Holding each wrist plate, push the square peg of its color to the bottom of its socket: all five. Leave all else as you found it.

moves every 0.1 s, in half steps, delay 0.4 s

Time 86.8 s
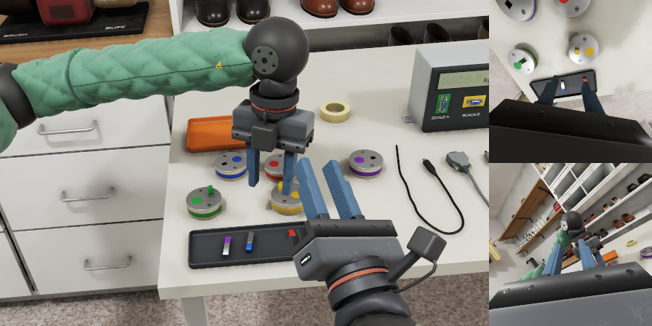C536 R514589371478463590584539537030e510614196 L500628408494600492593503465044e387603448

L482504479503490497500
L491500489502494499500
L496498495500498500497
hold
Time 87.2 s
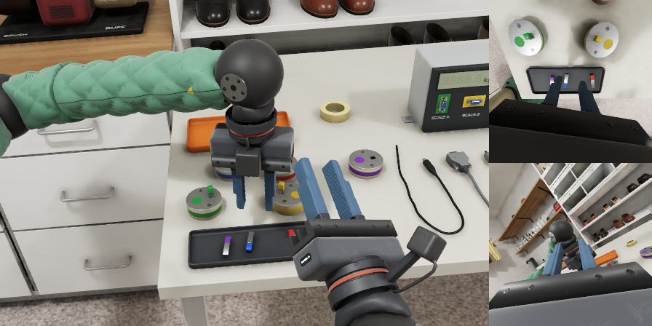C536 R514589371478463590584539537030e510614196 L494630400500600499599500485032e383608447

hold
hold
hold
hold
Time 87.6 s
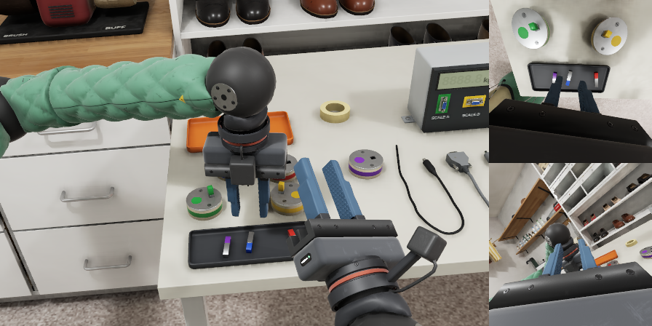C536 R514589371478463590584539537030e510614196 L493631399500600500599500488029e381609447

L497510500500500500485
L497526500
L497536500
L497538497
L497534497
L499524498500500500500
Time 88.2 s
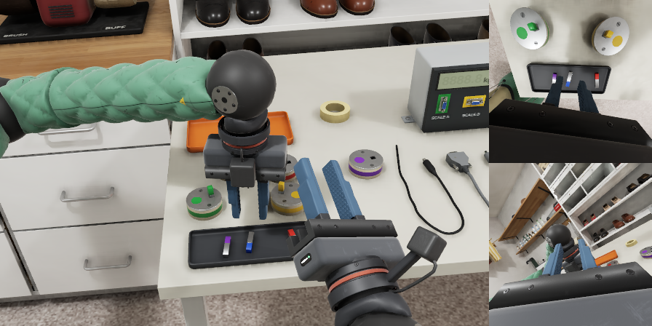C536 R514589371478463590584539537030e510614196 L493633399500600500599500488023e381610447

L499516498
L499510498
hold
hold
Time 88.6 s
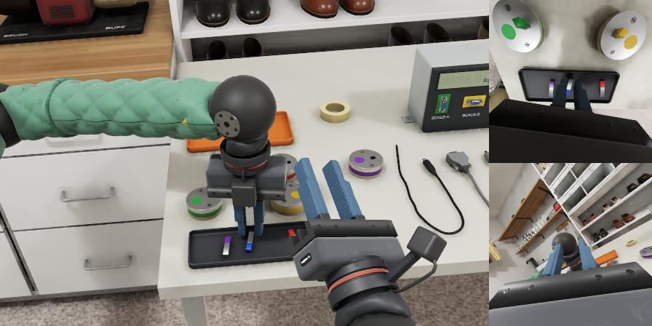C536 R514589371478463590584539537030e510614196 L493642399500600500599500488014e379612447

L497496497500500500486
hold
hold
L497496500
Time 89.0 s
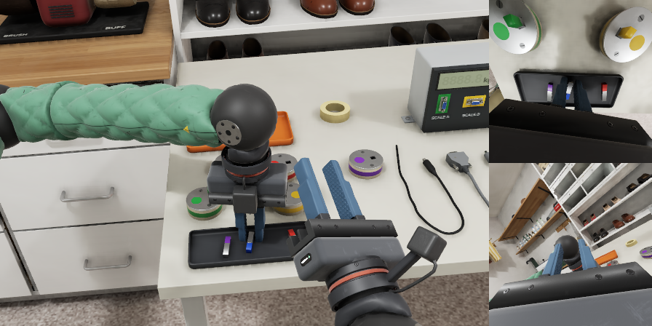C536 R514589371478463590584539537030e510614196 L493644399500600500599500488014e379613447

hold
hold
hold
L499478498
L499460498497500500500
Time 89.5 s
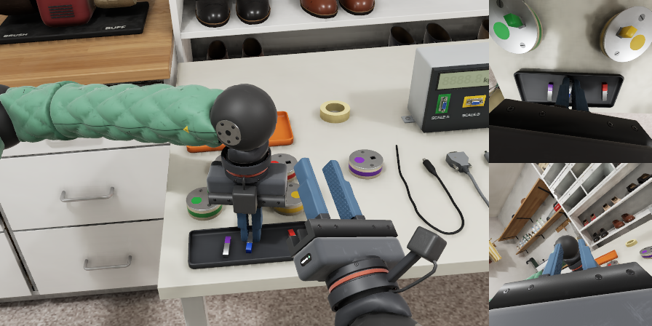C536 R514589371478463590584539537030e510614196 L493644399500600500599500488007e379613447

L497448497488494502500
L497444497477486504500
L500446497470482505500
L500454497468482506500
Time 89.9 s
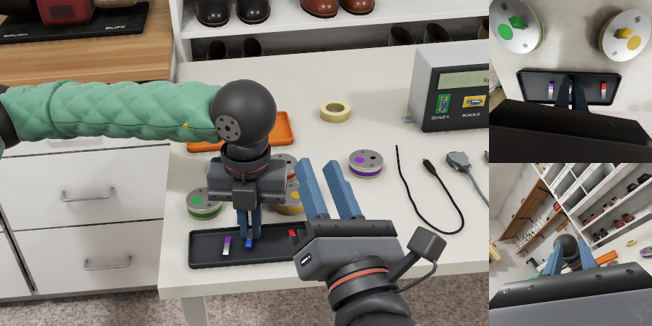C536 R514589371478463590584539537030e510614196 L493641399500600500599500488007e379613447

L499458496468482506500e500498500
L499460496468482506500e497502500
L499462496467480504500e496506498
L500464494467480504500
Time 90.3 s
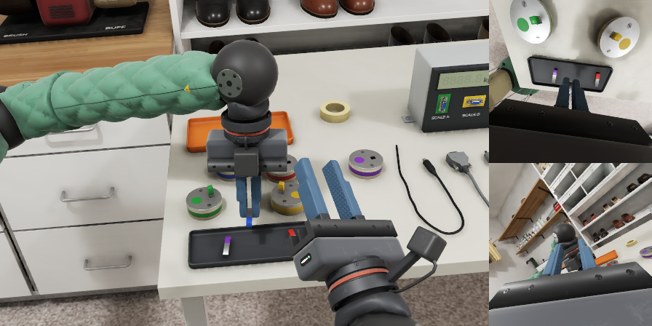C536 R514589371478463590584539537030e510614196 L493631399498598482600502499007e380613447

L500464494469482503500
L500464494470482505500
L500464494468482506500
R497496500 L500464494467482504500
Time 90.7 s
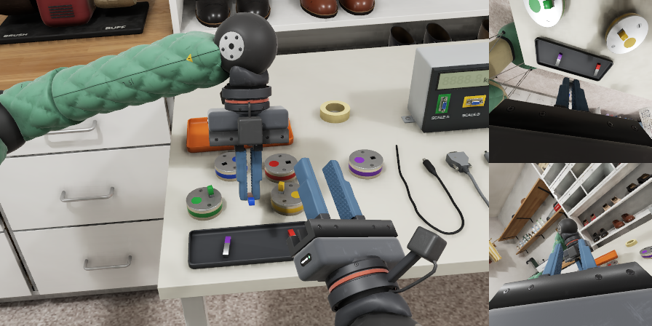C536 R514589371478463590584539537030e510614196 L493623398499591458599507512007e378615446

R486498509 L500462494469482503500
R476502521 L499460493467482504500
R459508538 L500462494467482504500e489514496
R446510554 L500460494467482504500e489514496
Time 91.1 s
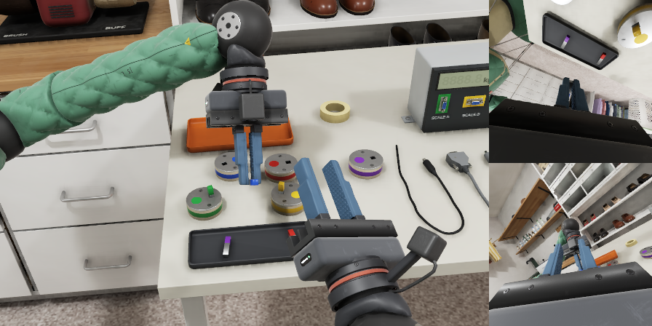C536 R514589371478463590584539537030e510614196 L494616397503578438596515523007e376619446

R446508556 L502456493468482506500e489516496
R455504549 L502454493470482505500
R473496533 L502454493474484504500
R487490522 L502458493477486504500
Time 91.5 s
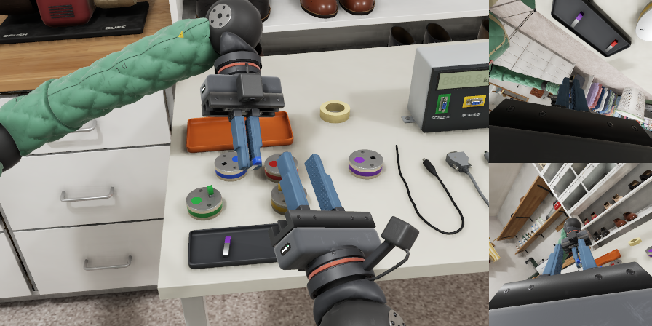C536 R507591378477463590584539537030e510617201 L494608396510561422592525531007e374624444

R495492510 L500464494483490501500
L499472496489494499500
L499484496494498500500
R497496497
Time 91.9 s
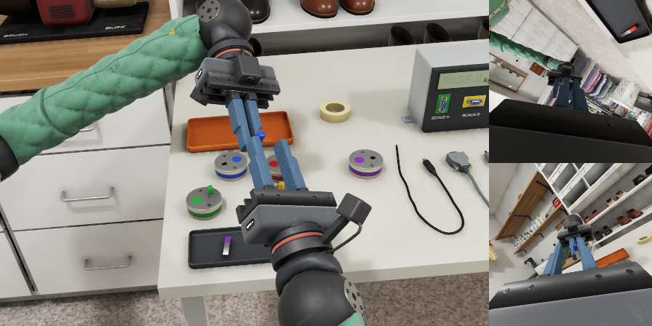C536 R500591388478463590584539537030e507623212 L495599395519544412586536536007e371629443

hold
hold
L497496500
hold
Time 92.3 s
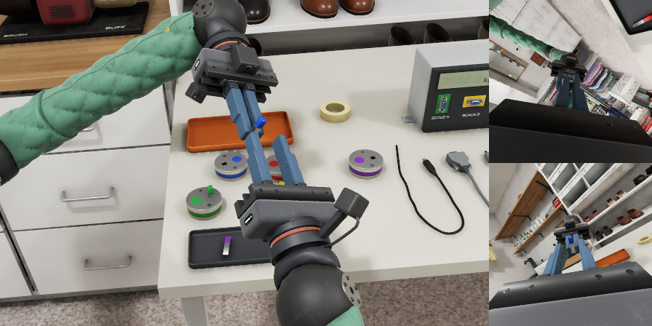C536 R500591389478463590584539537030e507623213 L495594395522537410584539537007e371631442

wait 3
R495492510500498500490 L497496497
R492488522
R491486526
R491488523499500498500
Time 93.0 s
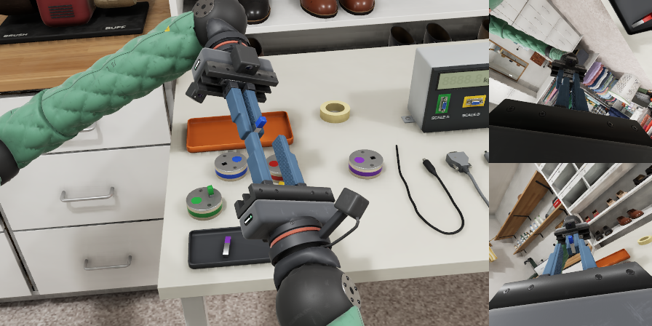C536 R500591389478463590584539537030e507623213 L495595395522537410584539537007e371631442

R493488516
R495490510
hold
hold
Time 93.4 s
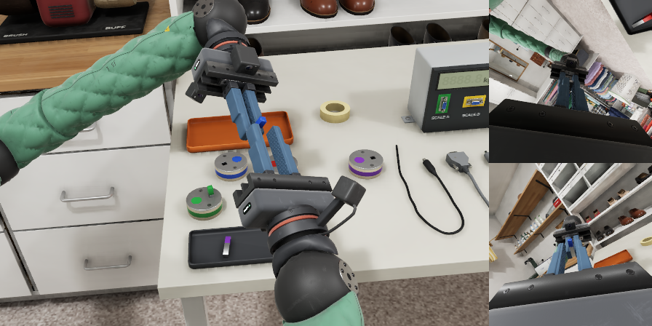C536 R499590393477463590584539538020e507621217 L495595395522537410584539537007e371631442

R497498497500500500480
hold
hold
R497496500
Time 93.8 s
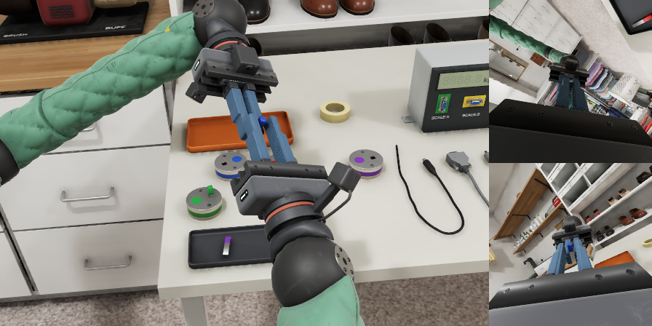C536 R498588396476464590584539538020e506619220 L495595395522537410584539537007e371631442

hold
hold
L497496497500500500513
hold
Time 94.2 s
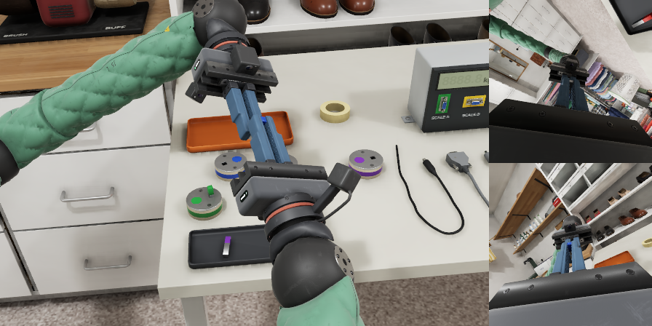C536 R498588396476464590584539538007e507619220 L495595395522537410584539537007e371631442

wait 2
R497496497 L497496500
L495490512
L490486529503502500500
L483496551513508497500e505480506
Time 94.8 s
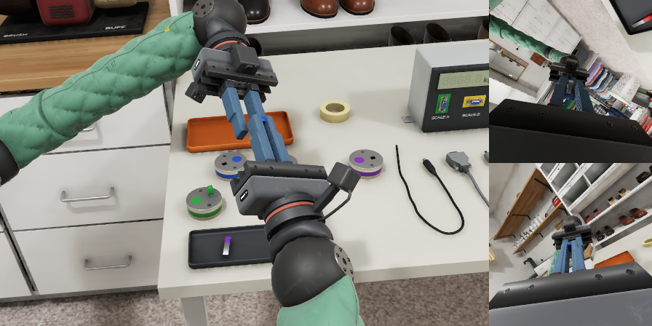C536 R498588396476464590584539537007e506619220 L495594395522537410584539537020e371631442

L479510562523514493500
L481526561529518494500
L483538551532518494500
R499502498499500496500 L483544545532520494500
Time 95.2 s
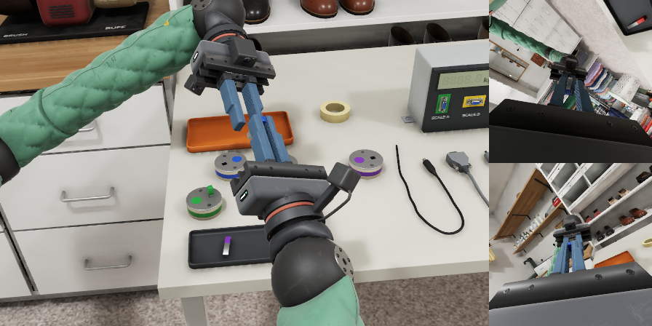C536 R498588396477464590584539537007e507619220 L494593400521539410585538537020e371631443

R497508500495502488500 L485542541532520494513
R496516501489502481500 L487540540532520494500
R496522501484504475500 L487540537532520494527
R496526501483504470500e510416502 L487538537533520493500e501482504
